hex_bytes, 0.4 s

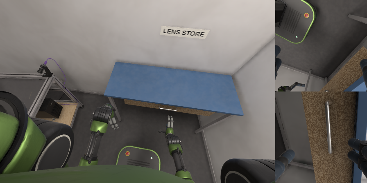R 260 967 287, 15 37 91, 6 -93 37, 88, tips 0 -53 146, 12 52 147, -12 52 147. L -162 782 259, 14 99 -2, -27 6 96, 126, tips 0 75 145, 12 -74 147, -12 -74 147. Base. Camera 1730, 0 86 52, 100 0 0

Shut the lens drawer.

7BE7F06938B580580529E80079380280086B80380086A803800800800800800800000800800800800800800800800800800800800
